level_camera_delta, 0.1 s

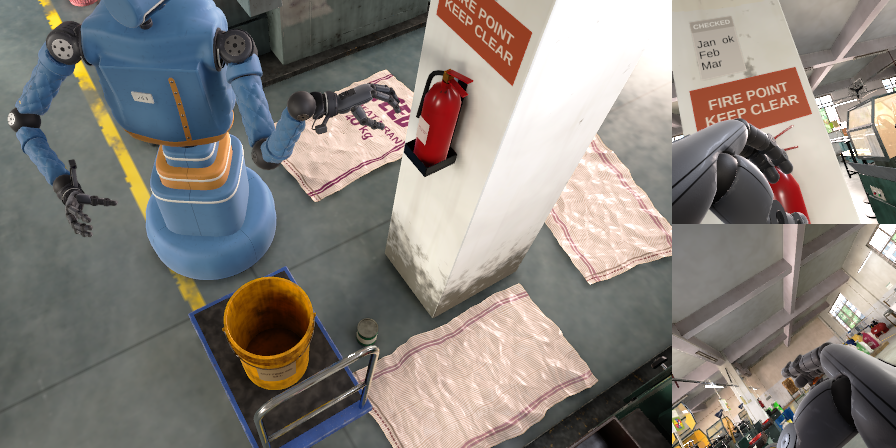R -633 1348 923, 95 -5 -29, -29 -40 -87, 96, tips 17 -13 122, 29 106 123, 6 107 125, -18 107 121. L 155 1067 1040, 79 61 -8, -60 72 -36, 42, tips 17 -18 123, 26 -76 125, 6 -77 124, -15 -76 121. Camera 2256, 2 83 55, 100 -2 0

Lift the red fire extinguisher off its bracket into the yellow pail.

R501492500501500501500 L500492499500500500501t500500500i500500500m500500500r500500500
